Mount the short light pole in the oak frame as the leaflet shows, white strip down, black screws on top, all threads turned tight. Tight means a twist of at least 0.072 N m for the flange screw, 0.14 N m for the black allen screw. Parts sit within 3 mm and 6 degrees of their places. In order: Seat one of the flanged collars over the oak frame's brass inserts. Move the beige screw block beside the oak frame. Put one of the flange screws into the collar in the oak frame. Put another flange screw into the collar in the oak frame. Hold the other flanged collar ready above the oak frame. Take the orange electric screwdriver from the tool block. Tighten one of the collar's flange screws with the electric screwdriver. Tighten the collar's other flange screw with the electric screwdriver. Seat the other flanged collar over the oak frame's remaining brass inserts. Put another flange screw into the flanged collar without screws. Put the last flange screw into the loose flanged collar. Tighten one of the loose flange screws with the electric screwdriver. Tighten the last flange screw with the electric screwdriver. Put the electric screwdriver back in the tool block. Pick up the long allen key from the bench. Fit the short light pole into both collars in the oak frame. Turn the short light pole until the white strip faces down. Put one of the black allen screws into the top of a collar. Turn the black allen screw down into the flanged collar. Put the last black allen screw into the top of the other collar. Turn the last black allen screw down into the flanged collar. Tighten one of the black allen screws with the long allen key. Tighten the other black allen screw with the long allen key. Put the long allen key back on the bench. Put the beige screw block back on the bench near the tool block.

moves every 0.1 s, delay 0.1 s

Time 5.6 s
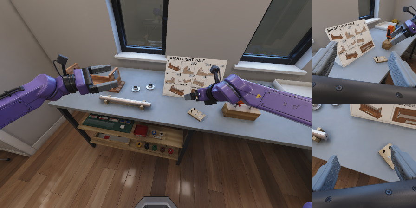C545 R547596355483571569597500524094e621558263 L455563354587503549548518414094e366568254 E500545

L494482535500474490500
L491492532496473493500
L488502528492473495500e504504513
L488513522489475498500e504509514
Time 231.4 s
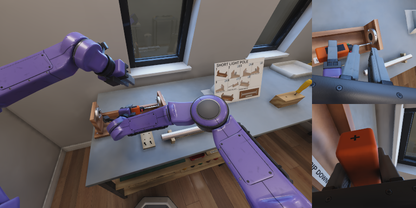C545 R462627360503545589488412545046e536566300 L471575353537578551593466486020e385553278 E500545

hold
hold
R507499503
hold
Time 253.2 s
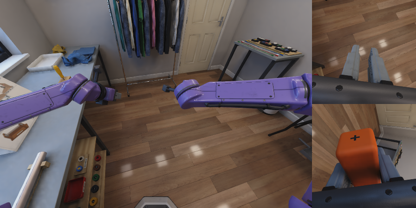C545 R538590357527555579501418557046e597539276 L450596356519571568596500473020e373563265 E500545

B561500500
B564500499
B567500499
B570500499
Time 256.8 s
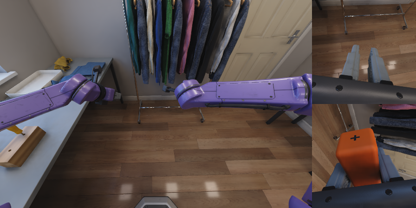C545 R538590357526556579501418557046e598539274 L450596356519571568596500473020e374563268 E500545

B545503575
B548504577
R499499500 B549504581
R498499500 B550504582
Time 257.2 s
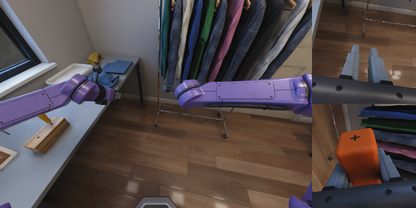C545 R538590357526556579501418557046e599539273 L449596356519571568596500473020e374563268 E500545

B551504583
B552504585
B551504584
B551504583
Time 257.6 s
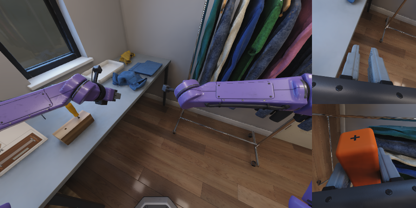C545 R538590357526556579501418557046e598539272 L449596356519571568596500473020e374563268 E500545

B550504582
B548504580
B546504576
B544504571
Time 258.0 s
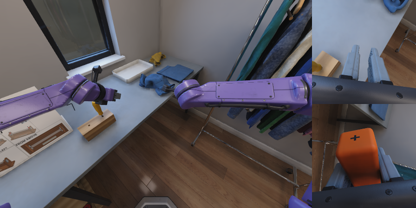C545 R538590357526556579501418558046e598539273 L450596356519571568596500473020e374563267 E500545

B541503567
B538503561
B535503556
R501498498 B532503551
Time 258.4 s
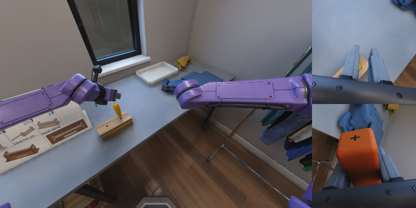C545 R538590357526556579501418558046e598539274 L450596356520571568596500473020e374563267 E500545

L500499499 B527502543
B523502535
B519502529
R501498497 B514501523
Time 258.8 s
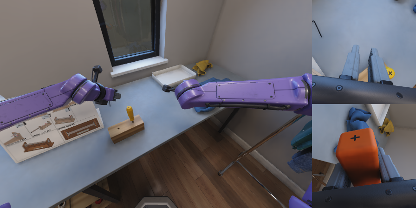C545 R538590357527556579501418558046e598539276 L450596356520571568596500473020e374563267 E500545

L501500499 B509501514
R502498497 L502499499 B505501508
hold
hold
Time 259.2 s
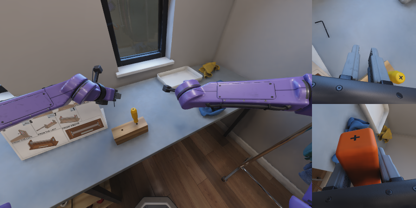C545 R539590356526556579501418557046e598539278 L450596356520571568596500473020e373563267 E500545

R500499499
hold
hold
hold
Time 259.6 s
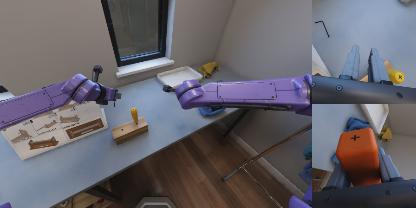C545 R539590356526556579501418557046e598539278 L450596356519571568596500473020e373563267 E500545

hold
R499500497 L499499499 B500500500
R495498493501503503500 L492500499
R490497486501507506500 L482500500
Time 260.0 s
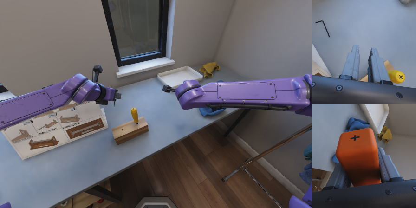C545 R538590356526556579501418557046e597539278 L450596356519571568596500473020e373563267 E500545

R481496476502514511500 L468500500
R472497464503519515500 L459499499
R465496457504523518500 L462499499
R463496453504525520500e452468490 L471500499
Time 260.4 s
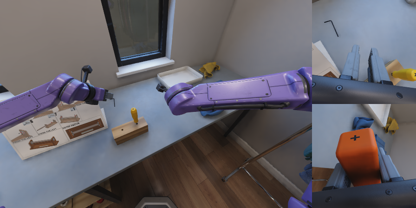C545 R531589346532558575525418552046e590533278 L438596356520571568596500473020e369566261 E500545

R463496452504526521500e451470486 L485500500
R464497454503525522500 L494500500
R461502460503520521500
R459507468503512521500
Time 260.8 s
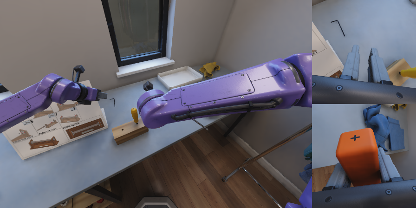C545 R517588329538564567561428534046e572521273 L433596356520571568596500472020e367569256 E500545

R452518481504498519500
R449525495504486519500e493513520
R446531505505478518500e500522531
R445527509506475519500e503527533
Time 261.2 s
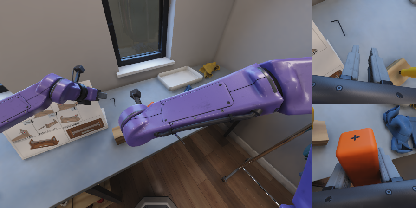C545 R499595324520567572575443533046e563520273 L433596356520571568596500473020e367569256 E500545

R443515511508479521500e501524527
R442497513509485525500e498520522
R443480516510492529500e493516516
R443470519510496531500e489514513
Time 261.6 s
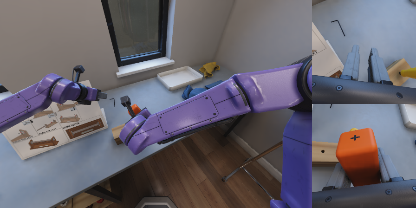C545 R478599329484559579579460546046e562528283 L433596356519571568596500473020e367569256 E500545

R443466521510498531500e484514512
R446465520510498531500e480515512
R454474516509499527500e480516512
R464487512507499521500
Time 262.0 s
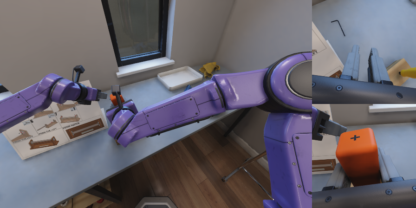C545 R457588336463538585589488544046e556534288 L433596356519571568596500473020e367569256 E500545

R478504507505499513500
R490516504503499507500
R497520501
R499516500
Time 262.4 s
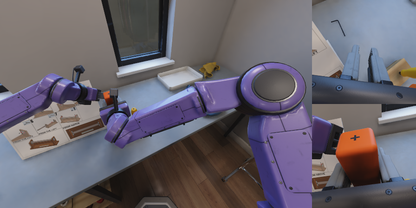C545 R449590339457526586590500545046e550539292 L433596356520571568596500473020e367569256 E500545

R500508500
hold
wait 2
R500501499
R500503499e501505503
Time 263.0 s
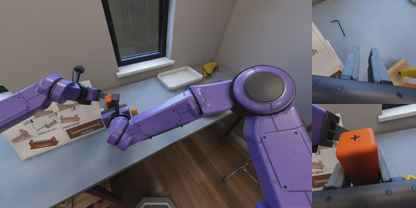C545 R449593339457526586589500545046e548541293 L433596356520571568596500473020e367569256 E500545

R500507499
R500510499
R500515499
R500520499
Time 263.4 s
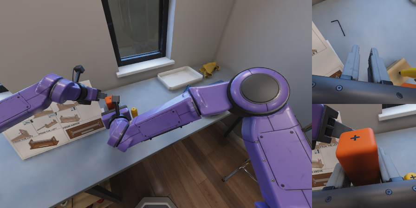C545 R449595339457526586589500545046e548543294 L433596356520571568596500473020e367569256 E500545

R500527500
R500531500e492517507
R501531501499500500500e493517507
R501525501e495515506
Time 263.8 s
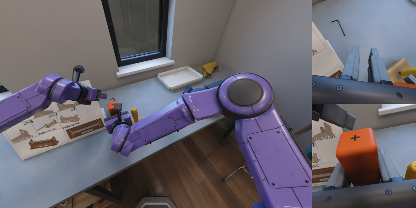C545 R449605339457526586589500545046e544548296 L433596356520571568596500473020e367569256 E500545

R501516500
R500509499
hold
hold
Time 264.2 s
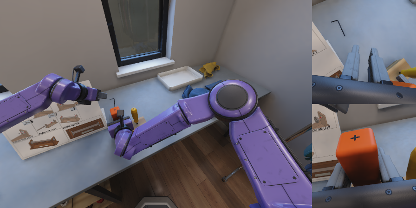C545 R449613339457527586589500545046e543552297 L433596356520571568596500473020e367569256 E500545

hold
R501500499500500500513 L494496498
R501501500500500500526 L486493495
L474487491
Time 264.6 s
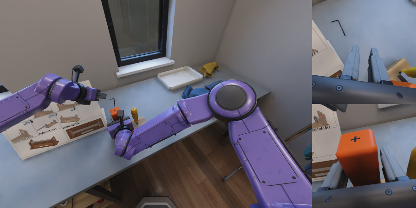C545 R449613339457526586589500545070e542552297 L431595356519571568596500473020e367569256 E500545

L466484488
R500499499 L467485489
R501496498 L475488492
R503486496 L487493496
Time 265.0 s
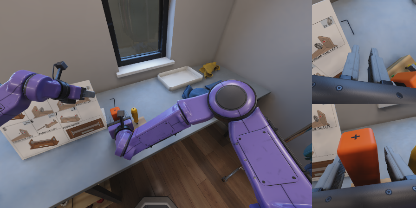C545 R449613339457527586589500545072e543552298 L420590352520571568596500472020e365573248 E500545

R505474493
R506459489e515477492
R507449486e519473489
R508443484e522471486
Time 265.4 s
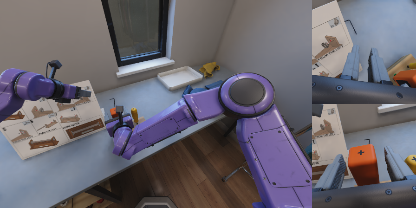C545 R451602336457527586589500545072e546547296 L418589351520571568596500473020e364574246 E500545

R510443484e522470484
R515449489500501500500e525474485
R522458498499503498500e527479486
R533473511497505496500e532488490
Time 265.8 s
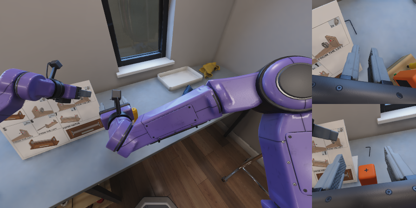C545 R455582331457527586590500544072e555536290 L418589352520571568596500473020e364574246 E500545

R542485522496506495500e536494493
R549495530495507494500e539499495
R553500533494507494500e539502495
R555504532493507494500e540505494
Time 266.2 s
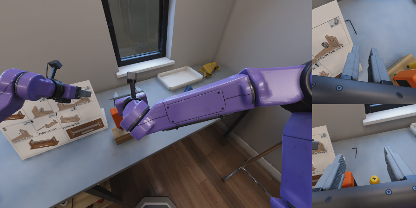C545 R471576339466534588593496537072e568533287 L418589351520571568596500473020e364574246 E500545

R556505529493507494500e540507492
R558508525492507494500e540509491
R559509523492506495500e540510489
R559512519491505496500e540512487
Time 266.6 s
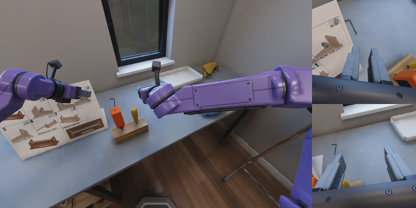C545 R493579350477545586595492530072e583535284 L418589351520571568596500473020e364574246 E500545

R559514516491505497500e540515486
R559515512490504497500e540518484
R560516509490503498500
R560515506489503499500
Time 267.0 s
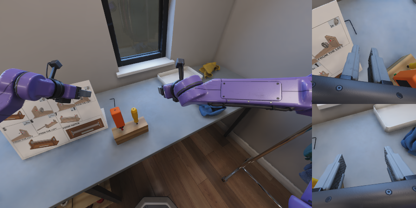C545 R515584355483556581596492526072e599541278 L418589351520571568596500473020e364574246 E500545

R560513502489502501500
R558510499489501502500e536525472
R553508496490501502500e533525472
R542505496492501502500e523520478
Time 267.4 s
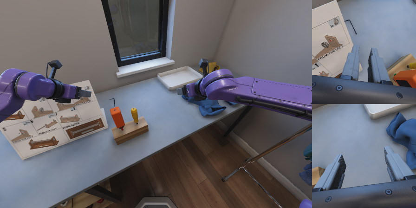C545 R537588356483566573597497525072e614549268 L418589351520571568596500473020e364574246 E500545

R528503497495500501500
R514501498497500501500
hold
hold
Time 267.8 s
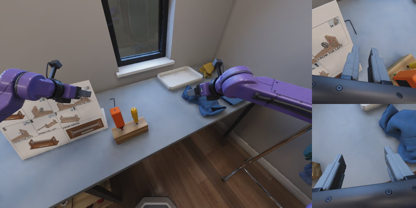C545 R547590354482570569597501525072e620555262 L418589351520571568596500473020e364574246 E500545

hold
hold
B500500505
B500500513
R500500500 B501500523
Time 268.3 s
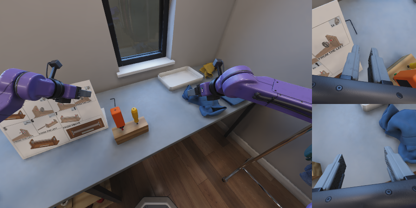C545 R547590354482571569597501525072e620555261 L418589351519571568596500473020e364574247 E500545

R499500500 L498500499 B501500532
R498500501 B501500540
B501500548
L499500499 B502500556
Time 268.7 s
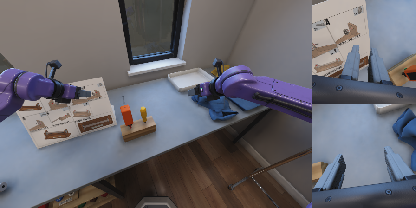C545 R547590354482571569597501525072e621555259 L417589351519571568596500473020e364574248 E500545

B502500563
R499500500 B502500568
B502500573
B502500578
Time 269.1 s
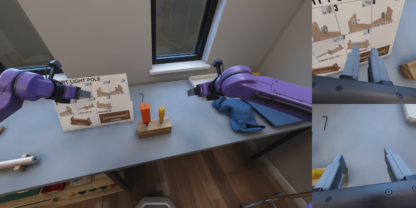C545 R547590354482571568597501525072e621555258 L417589351519571568596500473020e365574249 E500545

B502500581
L499500499 B502500582
B502500583
R500500500 B503500584
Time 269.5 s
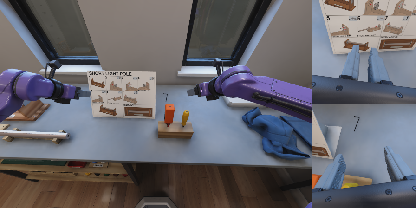C545 R547590354482571568597501525072e621555258 L417589351520571568596500473020e365574249 E500545

B503500583
B502500580
B502500576
B502500572
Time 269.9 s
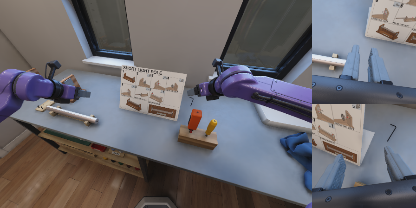C545 R547590354482571568597501524072e621555258 L417589351520571568596500473020e365574249 E500545

B502500567
B502500561
L501500500 B502500554
B501500546
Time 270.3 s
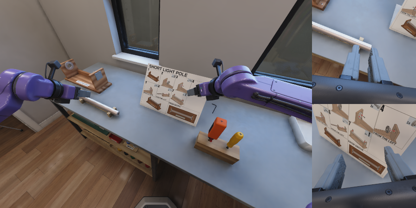C545 R547590355482571568597501524072e621555259 L417589351520571568596500473020e365574248 E500545

R501499499 B501500537
R502499499 L501499500 B501500529
L502499501 B500500520
B500500511
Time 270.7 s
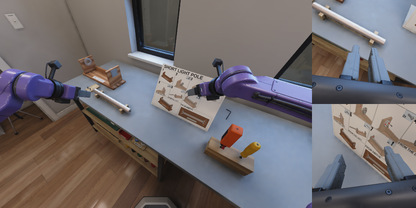C545 R547589354482571569597501524072e621555261 L417589351520571568596500473020e364574247 E500545

R501500499
L501500500
R501500500
hold
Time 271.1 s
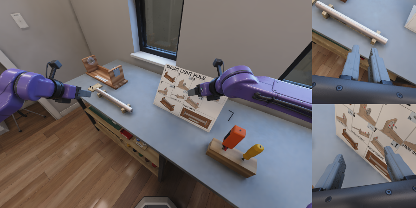C545 R547590354482571569597501524072e620555262 L418589351520571568596500473020e364574246 E500545

R500500500
hold
hold
R509501497499504500493
R519502494498508500487
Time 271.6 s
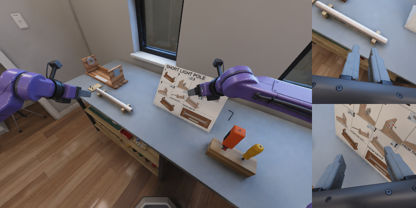C545 R547590354482571569597501524072e620555262 L418589351520571568596500473020e364574246 E500545

R536504488497516501500
R549506483496522501494
R560507479495526501500
R564508478494528500497
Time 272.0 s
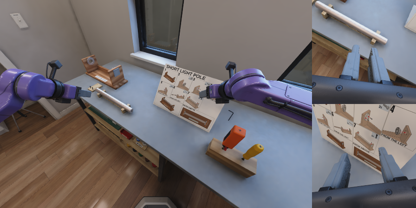C545 R562591349496573568600502503053e624558256 L418589351520571568596500473020e364574246 E500545

R564510479493528500500
R562513482494527500500
R557520492495523500500
R552529503496519500500
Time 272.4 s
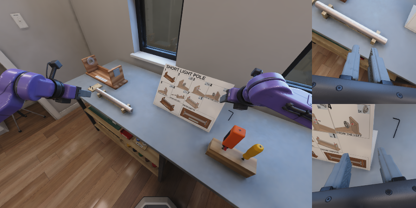C545 R585595342518578560595503469050e628565247 L418589351520571568596500473020e364574246 E500545

R546537515496514500500
R542543522497511500500
R539545525498509500500
R539546526499508499500e497502514
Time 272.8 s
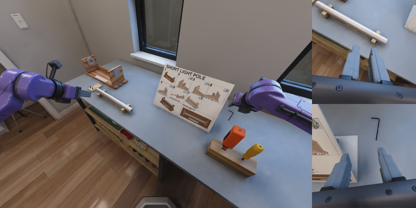C545 R602610347527581552588501452050e629570246 L418589351520571568596500473020e364574246 E500545

R538544525499508499500
R535541523499507500500
R527532518499505500500
R518522513500503500500
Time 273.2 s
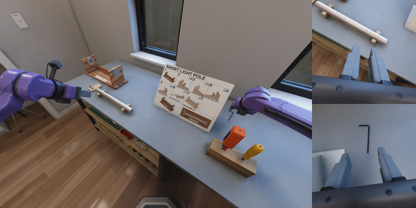C545 R616626356532582547582500443050e628569251 L418589351519571568596500473020e364574246 E500545

R509510507500502500500
R504504503
hold
hold
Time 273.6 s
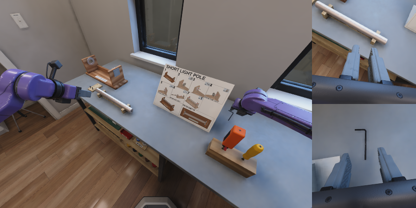C545 R619630359533582546581500441050e627569255 L418589351520571568596500473020e364574246 E500545

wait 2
R501506502500500500479
R504515506501500500470
R507528511
R509537515
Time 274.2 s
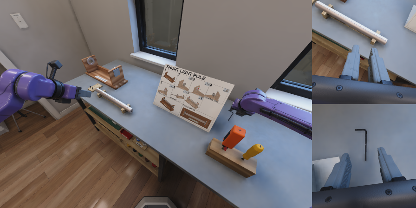C545 R620632360534582546581500441050e626569256 L418589351520571568596500473020e364574246 E500545

R509540515500499500500
R508538513
R505530509
R503522505e496508510
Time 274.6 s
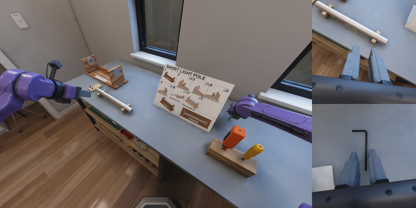C545 R623646365533582546581500442020e623569263 L418589351519571568596500473020e364574246 E500545

R502513502
R501507501
hold
R500501500
